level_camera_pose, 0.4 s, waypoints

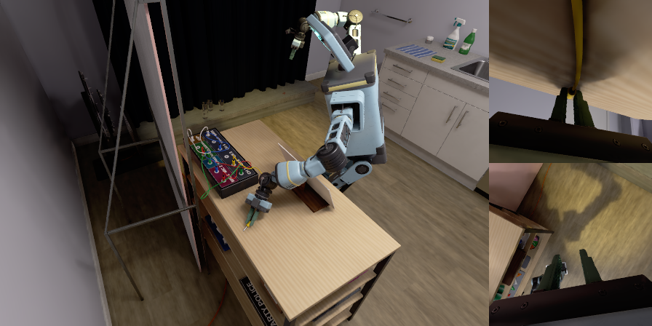R 316 727 1901, -23 97 9, 33 -1 94, 33. L 23 1071 801, -42 69 -60, 81 -1 -58, 13. Base. Camera 1086, 0 66 75, 100 0 0
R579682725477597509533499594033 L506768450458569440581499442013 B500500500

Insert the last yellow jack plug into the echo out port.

L503740455475577442591499459001
